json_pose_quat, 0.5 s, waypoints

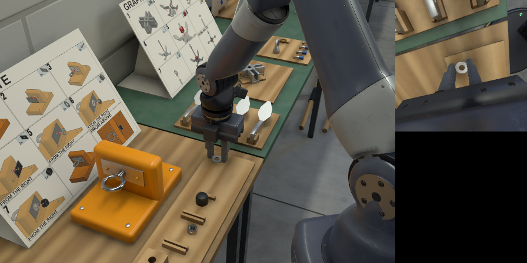R 229 -394 13, -5 -7 -100, -82 57 0, 25. Base. Camera 410 379 666, -14 -79 -59, -98 17 -1
{"arm": {"position": [0.229, -0.394, 0.013], "rotation": [0.036, 0.463, -0.885, 0.019], "gripper": 0.025}, "base": [0.000, 0.000, 0.000]}

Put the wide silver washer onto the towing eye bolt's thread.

{"arm": {"position": [0.232, -0.393, 0.033], "rotation": [0.020, 0.463, -0.886, 0.008], "gripper": 0.020}}
